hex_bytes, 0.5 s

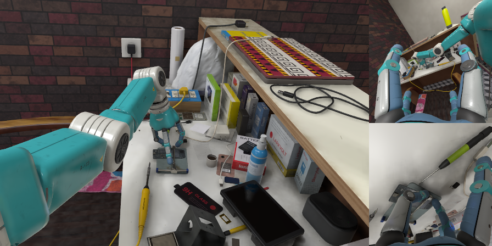R -1 506 729, 33 95 1, 95 -33 -1, 12, tips 0 -13 123, 95 0 109, 0 13 123, -96 0 109. L -565 202 393, 97 7 22, 23 -31 -92, 126, tips 0 73 123, 73 0 123, 0 -73 123, -73 0 123. Camera 528, 3 51 86, 100 -7 0

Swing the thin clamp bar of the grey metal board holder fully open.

7FC7FD81D99A7E57FBE668008177F98008008008008008007E98007EC800800800800800800000800800800800800800800800800800800800
